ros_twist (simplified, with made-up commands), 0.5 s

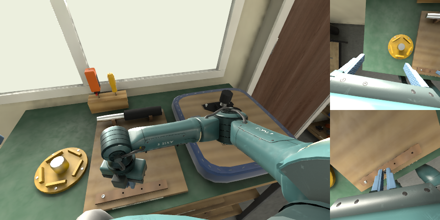R 342 -13 60, 1 0 -100, -53 -85 -1, 10. L 474 291 278, 29 8 -95, -29 -94 -17, 110. Base. Head -23 42. Camera 107 -32 551, 69 -29 -66, -39 -92 0

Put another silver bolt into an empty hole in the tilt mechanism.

right_twist: {linear: {x: 0.009, y: -0.215, z: 0.060}, angular: {x: 0.00, y: 0.01, z: 0.22}}
right_gripper: {position: 0.000}
left_twist: {linear: {x: 0.000, y: 0.000, z: 0.000}, angular: {x: 0.00, y: 0.00, z: 0.00}}
left_gripper: {position: 0.110}
cmd_vel: {linear: {x: 0.000, y: 0.000}, angular: {z: 0.000}}
head: {pan: 0.00, tilt: 0.00}
